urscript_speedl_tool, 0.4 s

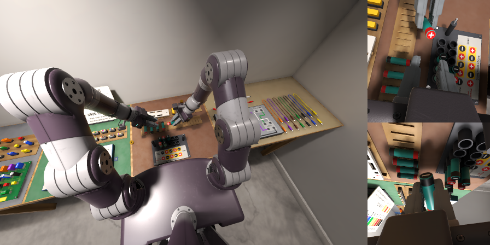R -56 620 383, -59 79 -14, 47 19 -86, 17. L -156 564 346, 64 75 15, 23 0 -97, 25. Base. Camera 744, 0 85 52, 100 0 0

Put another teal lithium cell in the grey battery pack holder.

speedl(in_tool([-0.070, 0.009, 0.035, 0.05, -0.24, 0.67]), a=5) # right
rq_move(219) # right
speedl(in_tool([0.017, 0.000, 0.073, -0.01, 0.15, -0.02]), a=5) # left
rq_move(187) # left
set_base([0.000, 0.000, 0.000])
